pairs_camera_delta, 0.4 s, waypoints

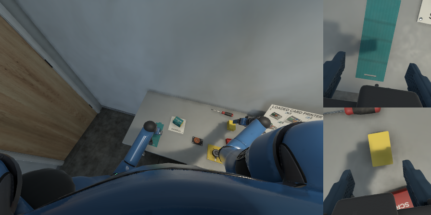R 618 125 864, 12 17 98, 96 25 -16, 76. L -53 189 861, 7 33 94, 96 24 -16, 94. Base. Camera 957, 0 -54 -84

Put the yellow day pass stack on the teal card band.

R: position x=+11 y=+2 z=+0 rotation rx=+0.6 ry=+0.5 rz=+0.4 | L: position x=-1 y=-1 z=+0 rotation rx=-0.1 ry=+0.2 rz=-0.2 | base forward=+0 left=+0 turn_left=+0.0
